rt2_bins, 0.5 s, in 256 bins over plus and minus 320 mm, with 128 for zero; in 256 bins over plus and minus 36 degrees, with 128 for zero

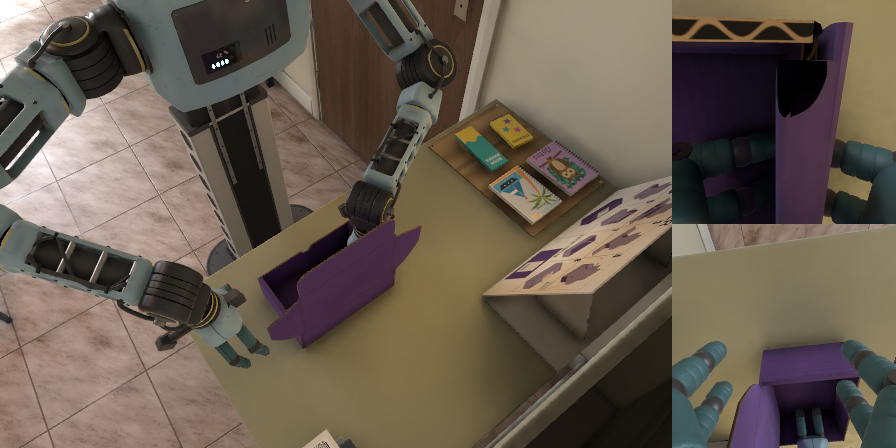R 439 -253 129, 0 25 -97, -99 11 3, 88, tips 19 -52 131, 19 52 131, -19 52 131, -19 -52 131. L 411 46 -13, 0 1 -100, 0 100 1, 3, tips 19 12 107, 19 -7 106, -19 -7 107, -19 11 107. Base. Camera 819 -288 938, -47 30 -83, 59 80 -5

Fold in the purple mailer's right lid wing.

0 118 137 127 128 127 134 55 128 128 128 128 128 128 128 128 128 128 128 128 128 128 128 128 128 128 255 128 128 128 128 128 128 128 128 128 128 128 128 128 128 128
